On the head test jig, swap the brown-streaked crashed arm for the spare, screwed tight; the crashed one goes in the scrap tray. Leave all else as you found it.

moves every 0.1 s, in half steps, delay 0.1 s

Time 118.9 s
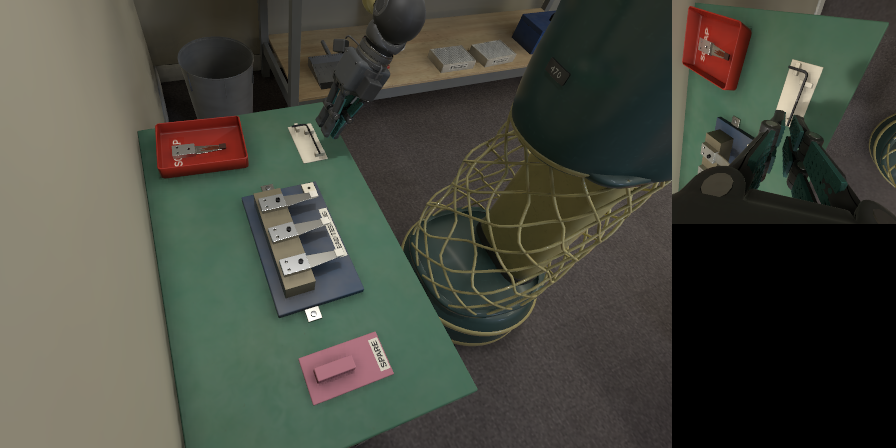C554 R513634410457589482582546534009e517580539

R491532511e511556516
R494518500e504528505
hold
hold
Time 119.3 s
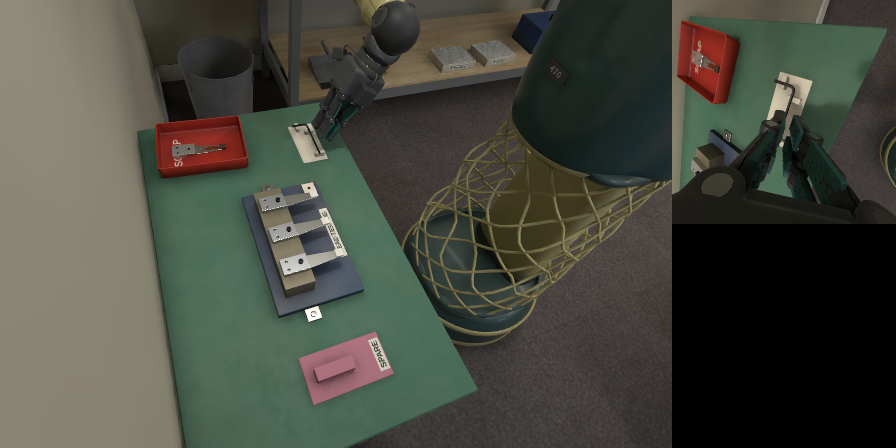C554 R511641414453586481580550532009e520593544

R500500500
hold
R496504499
R489510499500502500500
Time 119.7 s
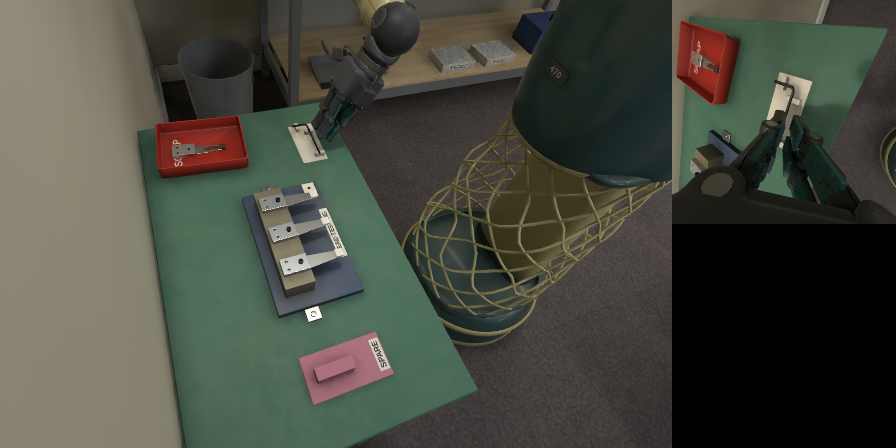C554 R511641415453586481580550532009e520594544

R489514497500504500500
R491516496
R493516496
R493514496
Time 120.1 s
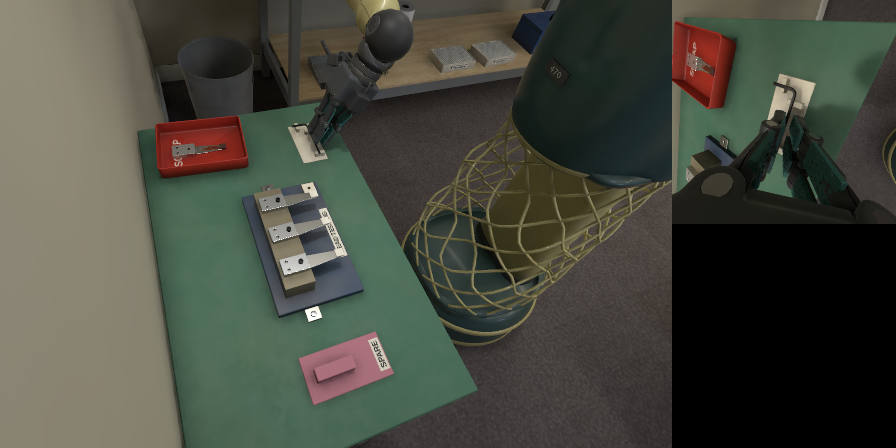C554 R509644414453587482581550531009e520595544

R493512496
R495510497
hold
hold
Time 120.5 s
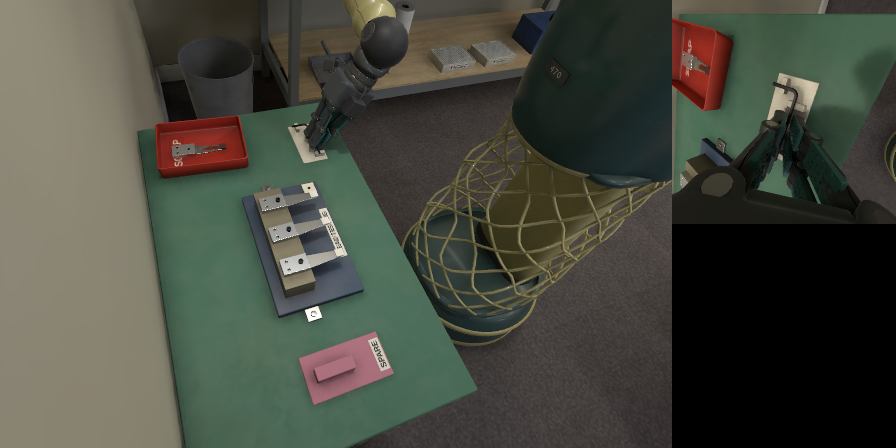C554 R507647413453587482581550531009e520596543

R500500500500500500491
hold
hold
hold
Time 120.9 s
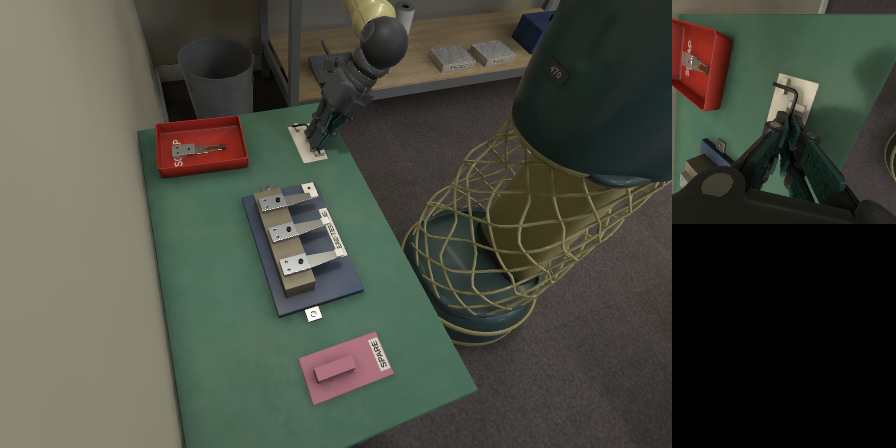C554 R507647414453587482581550531003e520596543

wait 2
R501496498
R501490498
R500484500
R500476500502496499500
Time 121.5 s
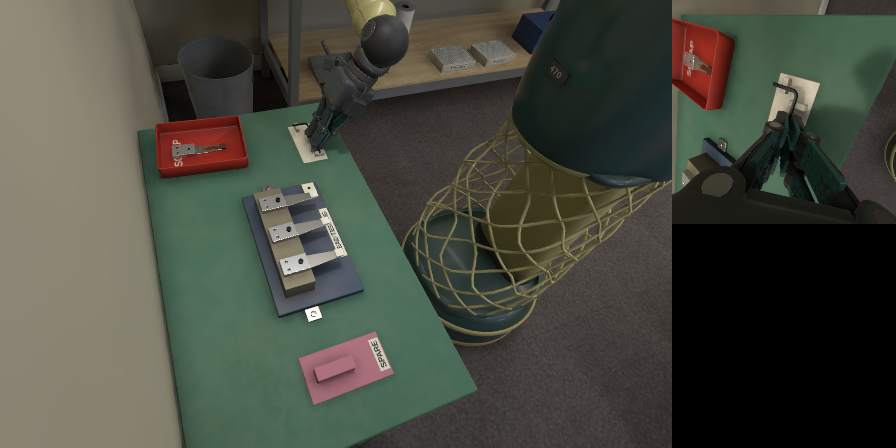C554 R507646413453587482581550531003e520596543

R498464494507476504500
R496452486513452511500
R493448475521430515500
R488448464526414520500e497450505
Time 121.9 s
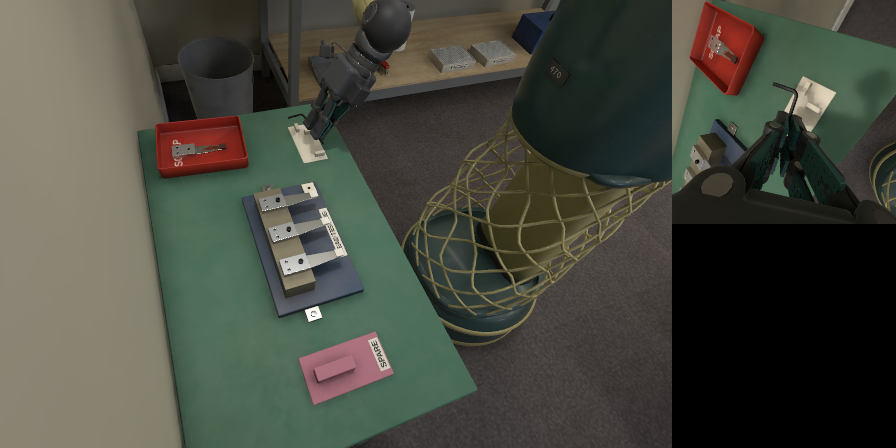C554 R507637411454586477567551553003e520590544

R484456457526408526500e498456501
R484464455524408529500e497460497
R484470455523410533500e498466494
R485474452523412537500
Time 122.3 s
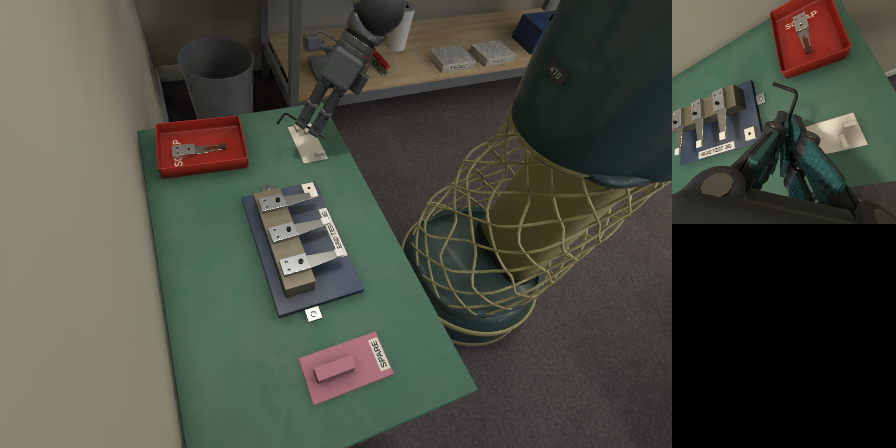C554 R503628402457583464506543590003e519580543

R485480452522412542500
R482484451523412546500
R482486451522412550500e497470490
R482486451521414554500e497476490
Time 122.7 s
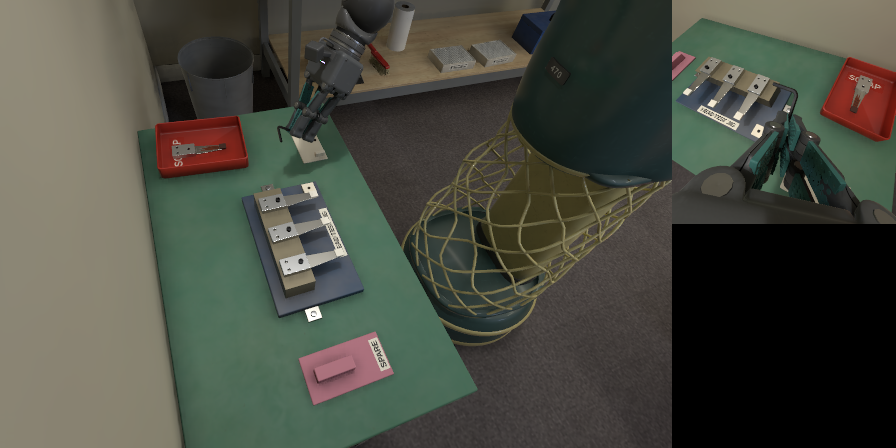C554 R500624392460577450438517577003e518571541

R484488450520416557500
R484490450519418561500
R484492448520420565500
R481494447518424568500
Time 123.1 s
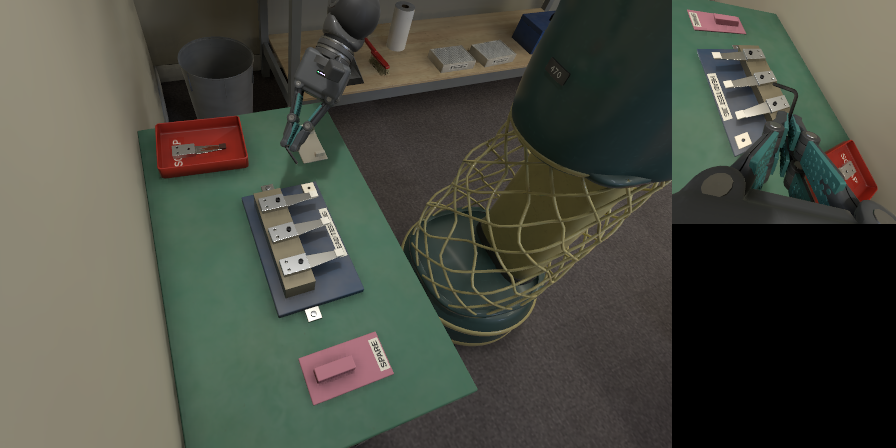C554 R496621381463568437407472525003e517564537

R480496443517426570500
R478498442516428574500e494464456
R477502438515432577500e493472450
R478508435512438575500
